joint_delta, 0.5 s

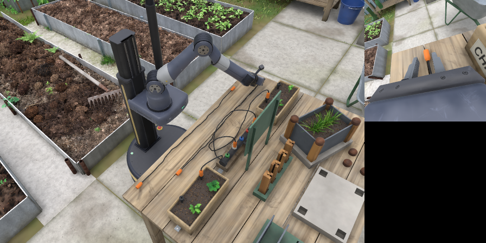R joints -37 53 75 77 42 69, 474 500 44, 0 82 -57, 100 1 0, 36. Torso joints 448. Base. Camera 1018 -818 1220, -45 48 -75, 77 63 -6

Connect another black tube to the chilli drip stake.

R477556451523484488500 B500500500
